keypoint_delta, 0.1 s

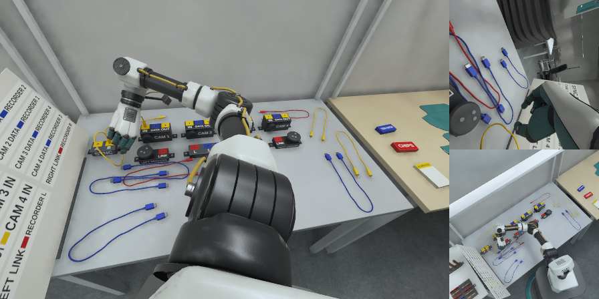R -303 496 432, -51 85 -14, 27 0 -96, 16, tips 15 25 124, 15 68 126, 6 44 74, -10 40 66, -22 39 60. Base. Head -78 48. Camera 1408, 4 75 66, 100 -6 0

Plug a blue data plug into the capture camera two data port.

R490549504499500501499500501t500500500i500500500m500500499r500500500l501500500 B500500500
